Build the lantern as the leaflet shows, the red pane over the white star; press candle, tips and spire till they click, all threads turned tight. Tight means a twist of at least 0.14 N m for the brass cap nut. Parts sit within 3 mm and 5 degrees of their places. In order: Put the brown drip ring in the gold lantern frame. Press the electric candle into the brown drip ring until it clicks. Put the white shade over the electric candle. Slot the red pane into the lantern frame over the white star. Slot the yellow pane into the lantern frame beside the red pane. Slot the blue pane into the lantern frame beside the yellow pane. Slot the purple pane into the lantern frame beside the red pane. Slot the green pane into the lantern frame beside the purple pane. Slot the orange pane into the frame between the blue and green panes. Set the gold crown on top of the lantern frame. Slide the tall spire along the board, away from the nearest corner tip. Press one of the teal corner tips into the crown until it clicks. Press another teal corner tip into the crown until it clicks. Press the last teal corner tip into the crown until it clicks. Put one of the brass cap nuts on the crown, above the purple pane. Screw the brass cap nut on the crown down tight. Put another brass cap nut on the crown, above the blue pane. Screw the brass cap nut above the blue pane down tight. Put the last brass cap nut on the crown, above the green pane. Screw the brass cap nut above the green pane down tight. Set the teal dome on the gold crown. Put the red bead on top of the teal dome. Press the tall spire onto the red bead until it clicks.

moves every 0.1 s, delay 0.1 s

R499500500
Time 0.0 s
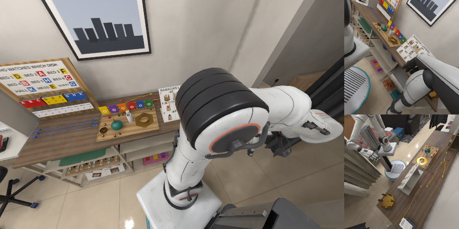C548 R582636323500600499436501577136t521485675i530648677m506649678r482650673l460647646e515532278 E460548

B502499495
B507496484
B514491469
B520487454
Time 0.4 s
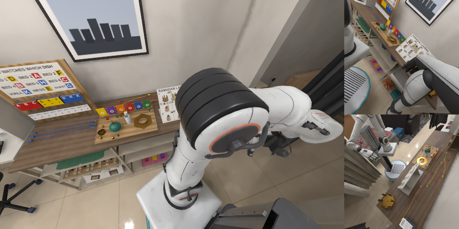C548 R582636323500600500436500577136t521485675i530648677m506649678r482650673l460647646e515532278 E460548

B524483442
B527481435
B529480431
B529480431
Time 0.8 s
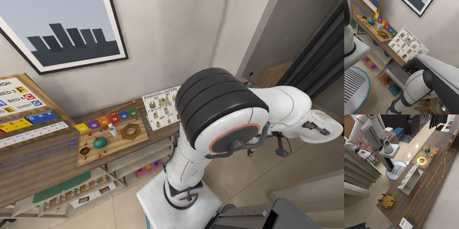C548 R582636323500600500436500577136t521485675i530648677m506649678r482650673l460647646e515532276 E460548

B526482437
B523484444
B518488456
B513492469
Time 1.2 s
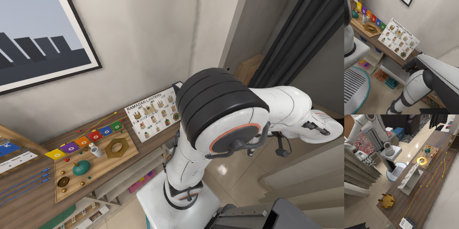C548 R582636322500600499436500577136t521484675i530648677m506649678r482650673l460647646e515532277 E460548

B506496486
hold
hold
hold
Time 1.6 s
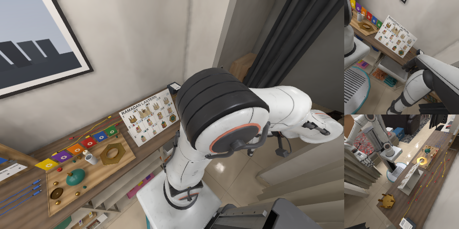C548 R582636322500600499436500577136t521484675i530648677m506649678r482650673l460647646e515532278 E460548

hold
E501500
E514500
E541500
E570501
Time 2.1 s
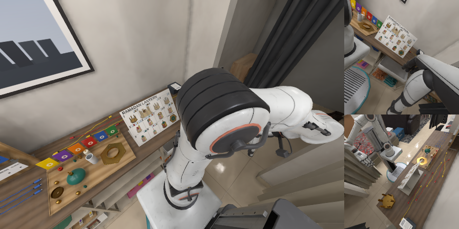C548 R583636321500600500437500578136t521484675i530648677m506649678r482650673l460647646e516532278 E461548

E586501
E581501
E556500
hold
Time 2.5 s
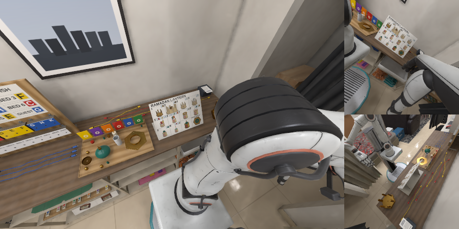C548 R608636290500600499465500594136t521484675i530648677m506649678r482650673l460647646e530532270 E479548

hold
hold
hold
hold
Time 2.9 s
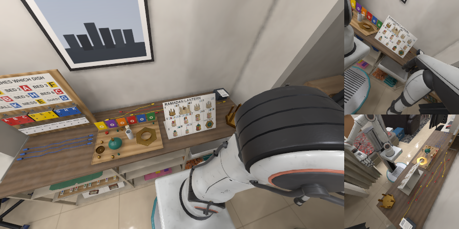C548 R614636279500600500475500597136t521484675i530648677m506649678r482650673l460647646e534532267 E485548

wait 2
Rr500499500
Ri502500500m501500500r500474501l501492504
Ri503500500m502500500r501432485l504456509
Ri503500500m503500500r503415443l509417484
Rr503445429l509423442
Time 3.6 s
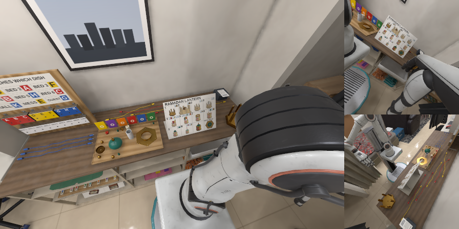C548 R614636279500600499475500597136t521485675i532648677m507649678r482613671l462629653e534532267 E485548

Rr502481450l505463437
Rl500496461
Rr500500497l501501490
R499500502t500502501i500495501m500498500r500501493l501500495
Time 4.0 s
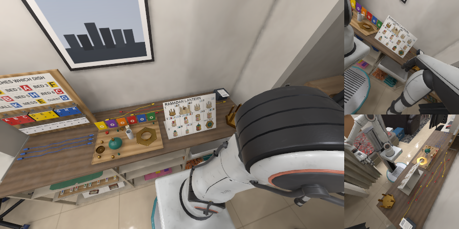C548 R614636279500600500475500597136t521484675i533648677m509649678r485556601l469555590e534532267 E485548

R498498513500501500500t500507501i500489501m500492500
R496495528t500513501i500486500m500488500
R491492545500502500500t500513501i500489500m500488500
R487490557500504500500i500489500m500488500
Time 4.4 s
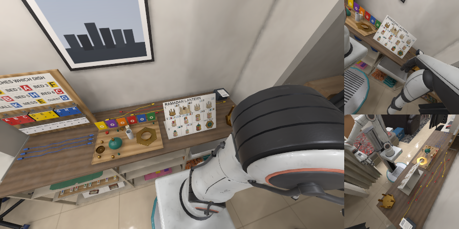C548 R613636285500600499476501597126t521491676i533636678m509641678r486557594l470555585e532532268 E485548

R482489562500504499500i500488500m500488500
R479489563501504499500i500489500m500488500
R475490562503504499500t500502498i500488500m500488500
R472491560503504499500t500509499i500488500m500488500
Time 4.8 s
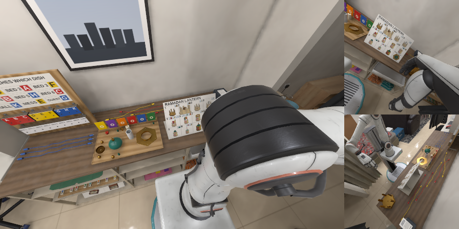C548 R607631310500600497481503598101t522500677i533621678m509625678r486557594l470555585e522532267 E485548

R467491558503504500500t500511500i500495500m500488500
R463491557503504500500t500512500i500495500m500495500
R461492553503504500500t500513500m500495500
R458493553503505500500t500512500
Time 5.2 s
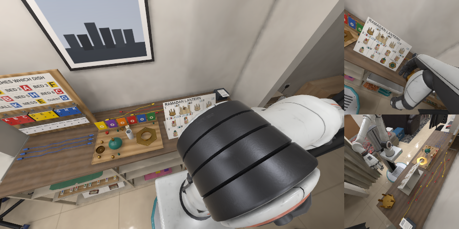C548 R593628336500600497487503599077t522512677i533611678m509611678r486557594l470555585e515533261 E485548

R456493552503505500500t500502500i500498500
R454493551503504500500t500510499i500494499m500493498r500500497l500501497
R452494548503504500500t500503500i501500500m501500500r501500500l500501500
R450496543503504500500t500507500i500499500m500498500r500500499l501500500
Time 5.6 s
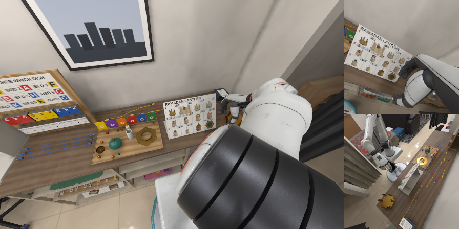C548 R575625359500600497494503600062t522522676i533606678m509606677r486557593l470555584e517534253 E485548

R444497538503504500500t500499500i500503500m500504501r500500501l501500502
R441498530503504500500i500502500
R439500522503504500500
R438502515502504501500
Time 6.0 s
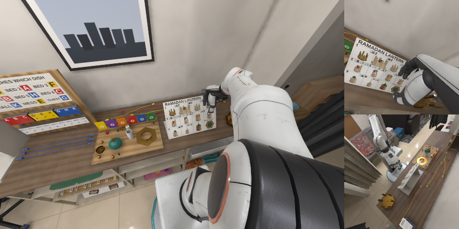C548 R552624376501600498500502600060t522526676i533607678m509608678r486557594l470556585e523534250 E485548

R438504507502504501500
R438506501502504501500
R435507495501504501500
R435508491500503501500
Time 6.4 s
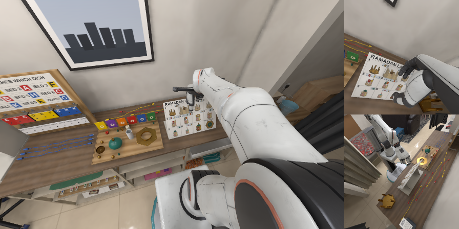C548 R525626380501600499507501600061t522525676i534608678m509608678r486557594l470556585e530534248 E485548

R434510488500503502500
R435511486500503502500
R437511485500504501500
R437512484499504501500
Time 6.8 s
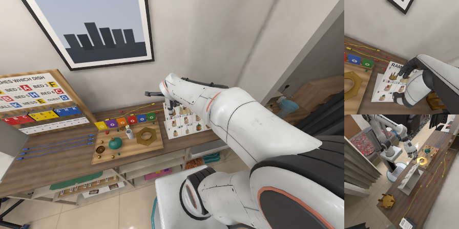C548 R497630376501600500513500599061t522525676i534608678m509608678r486557594l470556585e536534252 E485548

R436513482499503502500
R438514481499503502500
R439514479499504501500
R440515478499504501500
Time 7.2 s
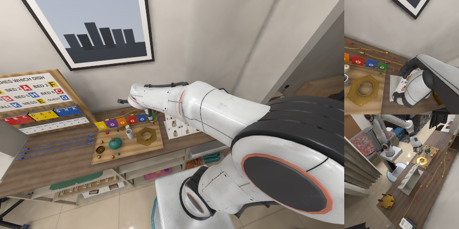C548 R469635368501600501519499598061t522525676i534608678m509608678r486557594l470556585e532532265 E485548

R441516477498503501500
R442517476498503501500
R442516476499504501500
R442516476499504501500
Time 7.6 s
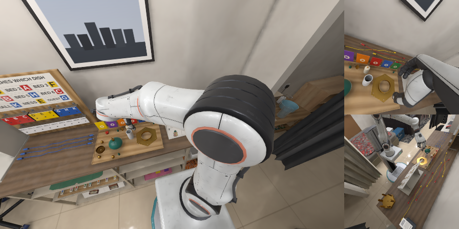C548 R442642358502600501525499597061t522525676i534608678m509608678r486557594l470556585e517533276 E485548

R441516476499503502500
R441517476499503502500
R441517476498504501500
R442518477498504501500
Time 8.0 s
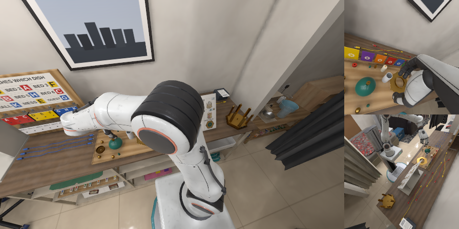C548 R415649348501600501531498595061t522525676i534608678m509608678r486557594l470556585e496540281 E485548

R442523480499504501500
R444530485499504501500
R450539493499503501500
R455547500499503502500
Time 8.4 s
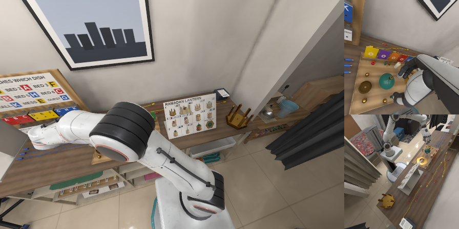C548 R390659339502600500538499593061t522525676i534608678m509608678r486557594l470556585e473554282 E485548

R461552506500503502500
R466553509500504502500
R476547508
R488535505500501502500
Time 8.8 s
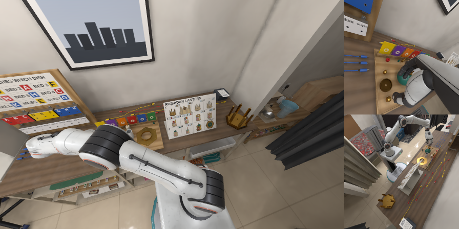C548 R372681340502600500543499590061t522525676i534608678m509608678r486557594l470556585e454578285 E485548

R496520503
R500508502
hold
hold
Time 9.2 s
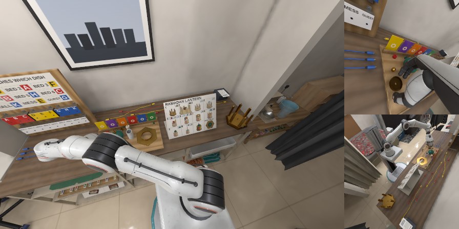C548 R368692341501600500544499590061t522525676i534608678m509608678r486557594l470556585e450587287 E485548

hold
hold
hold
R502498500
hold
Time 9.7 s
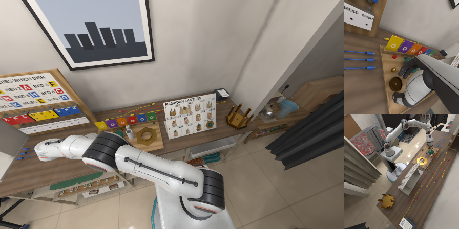C548 R368692341500600500544500590061t522525676i534608678m509608678r486557594l470556585e451586287 E485548

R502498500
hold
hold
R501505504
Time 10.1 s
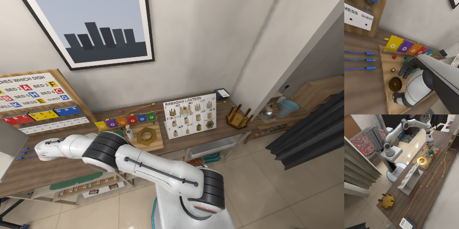C548 R369691342500600500544500590061t522525676i534608678m509608678r486557594l470556585e451585287 E485548

R501511508
R502512506
R501508501t500502500i500498500m500497500
R501506499t500505500i500495500m500495500
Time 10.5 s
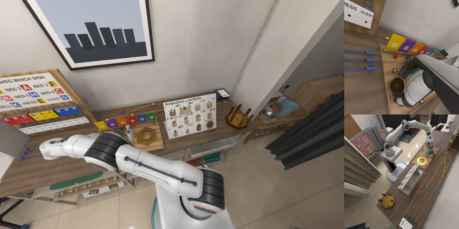C548 R369696344500600500544500590061t522525676i534608678m509608678r486557594l470556585e450588288 E485548

R501504499m500495500
R501502499t500499500i500495500m500495500
Ri500499500m500495500
Rt500500501m500499500
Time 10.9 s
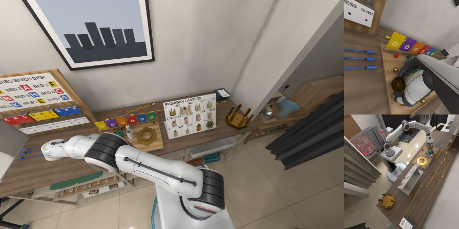C548 R368697344500600501544499590054t521527676i534603678m509602678r486557594l470556585e449589288 E485548

R501501499499500500500t500505500i500498500m500499499r500500499l500500499
Rt500509499i500496500m500498499r500500496l500500496
Rt501510498i500496499m500496498l501500496
Rr500500496l501501496
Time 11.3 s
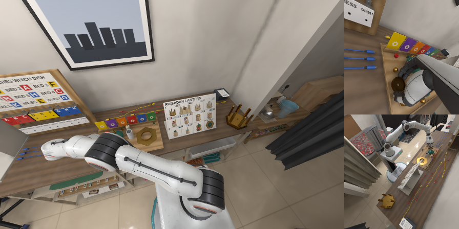C548 R368697344500600500544500590052t521529676i534602678m509602678r486557591l470556582e449589288 E485548

Rt500509499i499494499m500494499r500500496l501501496
Rr500500496
Rr500501496l500501497
R502500499r500501496l500501497
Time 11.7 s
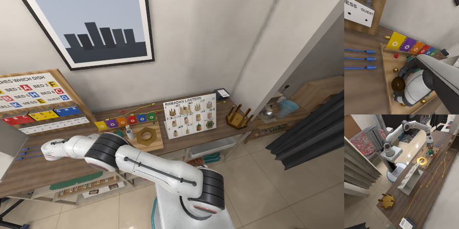C548 R368697344500600500544500590051t521529676i533602678m509601678r486557586l470557578e449590288 E485548

R501494499
R501488499r499501496l500501497
R501484499
R502485499
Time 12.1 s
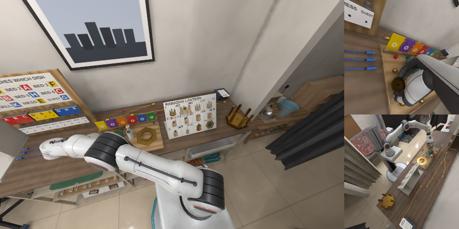C548 R369694344500600500544500590051t521529677i533601678m509600678r486558581l469559574e450588288 E485548

R501490499t501510499i500496500r500502499l500501499
hold
hold
Rt500510498r499502499
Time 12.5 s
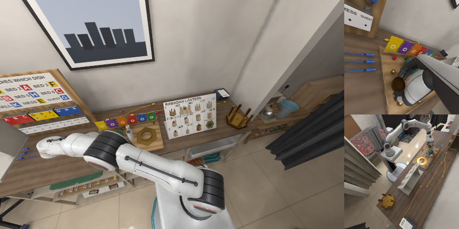C548 R369691344500600500544500590051t522529677i534602678m509601678r486560580l469560573e451586288 E485548

R503497500
R508486501500501500500
R513472503500503500500
R520456505500504500500
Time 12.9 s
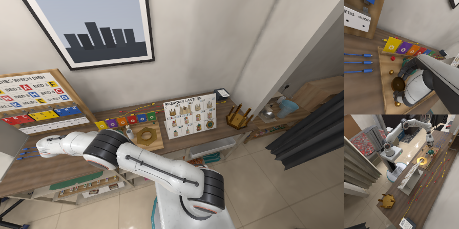C548 R371688344500600500545500589051t522529677i534602678m509601678r485561579l469560572e452584288 E485548

R526447506500505499500
R529441507500506499500
R530439507500506499500
R530441507500506498500
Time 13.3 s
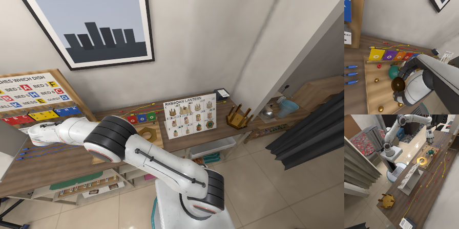C548 R381665347500600500552500586051t521529677i534602678m509601678r485561579l469560572e461569288 E485548

R530442507500507498500
R534442508499507498500
R538445509499507498500
R543450511500507498500
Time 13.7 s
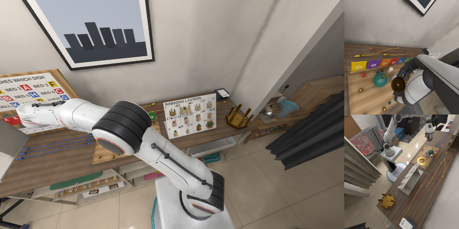C548 R395640350500600499560500580051t521529677i534602678m509601678r485561579l469560572e473555287 E485548

R548454512500507498500
R553463512500508497500
R558470514500509497500
R562480515499508498500
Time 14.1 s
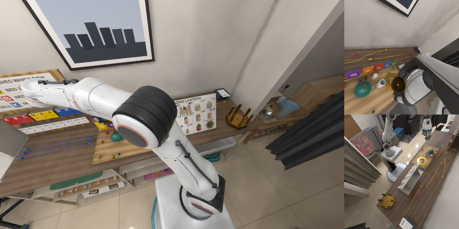C548 R416622355502600499568499573051t521529677i534602678m509601678r485561579l469560572e488545286 E485548

R564488515499508498500
R565497515500508497500
R565504516500507497500
R564511516500507497500
